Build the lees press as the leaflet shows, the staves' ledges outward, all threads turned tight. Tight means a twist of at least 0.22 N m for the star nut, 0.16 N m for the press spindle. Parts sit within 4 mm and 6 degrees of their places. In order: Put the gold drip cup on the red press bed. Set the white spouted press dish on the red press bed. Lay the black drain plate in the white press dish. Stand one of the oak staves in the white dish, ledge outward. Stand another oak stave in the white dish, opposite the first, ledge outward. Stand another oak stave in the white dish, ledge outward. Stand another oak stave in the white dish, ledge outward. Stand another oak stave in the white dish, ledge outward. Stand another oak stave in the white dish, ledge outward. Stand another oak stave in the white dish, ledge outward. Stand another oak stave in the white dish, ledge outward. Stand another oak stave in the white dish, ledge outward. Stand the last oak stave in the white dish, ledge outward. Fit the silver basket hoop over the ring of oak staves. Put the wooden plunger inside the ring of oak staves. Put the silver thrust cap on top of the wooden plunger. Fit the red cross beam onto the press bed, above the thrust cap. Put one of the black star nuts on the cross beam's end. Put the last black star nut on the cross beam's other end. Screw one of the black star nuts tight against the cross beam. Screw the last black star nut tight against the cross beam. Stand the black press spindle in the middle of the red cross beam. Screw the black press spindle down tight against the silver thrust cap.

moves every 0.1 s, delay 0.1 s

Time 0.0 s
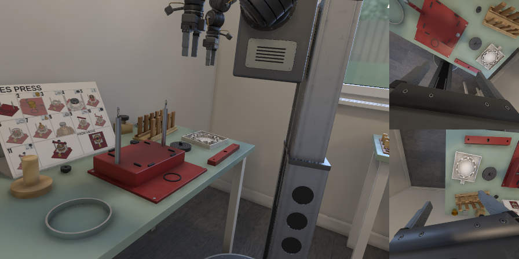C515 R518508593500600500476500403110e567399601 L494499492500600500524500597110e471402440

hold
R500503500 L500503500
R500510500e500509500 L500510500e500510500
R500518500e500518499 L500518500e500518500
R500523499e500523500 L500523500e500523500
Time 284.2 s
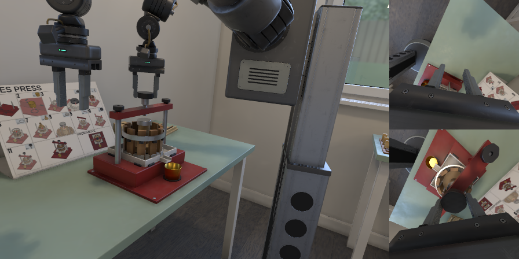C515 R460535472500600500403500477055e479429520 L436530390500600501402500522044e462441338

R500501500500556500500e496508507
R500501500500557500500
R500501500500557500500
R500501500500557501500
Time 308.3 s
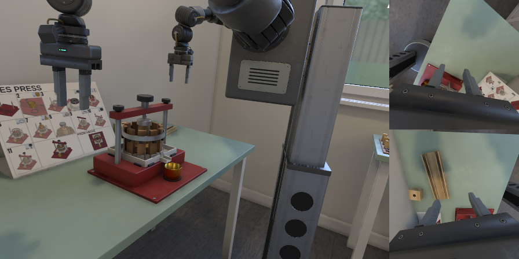C515 R481530569500600500596500472067e528444603 L436530390500600501402500522044e462441338

hold
hold
hold
hold
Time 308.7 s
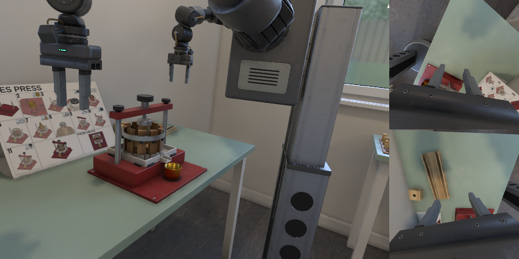C515 R481530569500600500596500472067e528444603 L436530390500600501402500522044e462441338

done
